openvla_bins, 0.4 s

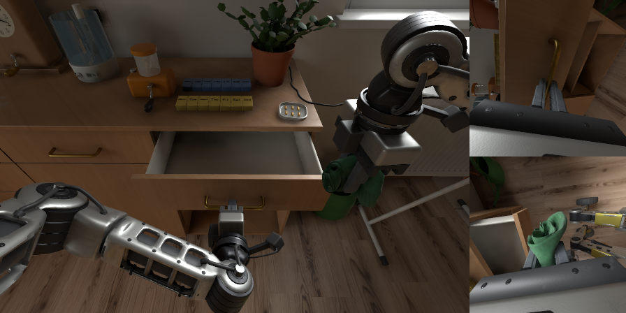R 190 37 380, 0 70 71, 9 71 -70, 22. L -6 123 538, 1 -38 93, 0 93 38, 10. Base. Head 0 46. Camera 1180, 0 -70 -72

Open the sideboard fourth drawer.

128 128 128 128 128 128 49 128 143 113 128 128 128 11 128 128 128 128 128
